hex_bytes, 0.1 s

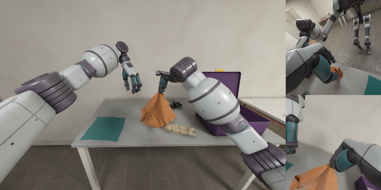R 119 242 626, -17 92 35, 7 -34 94, 0, tips 21 47 153, 29 61 154, 6 59 154. L -73 231 609, 1 100 1, -72 0 70, 43, tips 22 -25 153, 30 -87 155, 6 -90 155. Base. Head 0 24. Camera 1389, 0 41 91, 100 0 0

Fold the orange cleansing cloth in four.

800800800800800800FFF80080080080080080080080080080080080080080080098F8017F57F2800800800800800800800800800800800
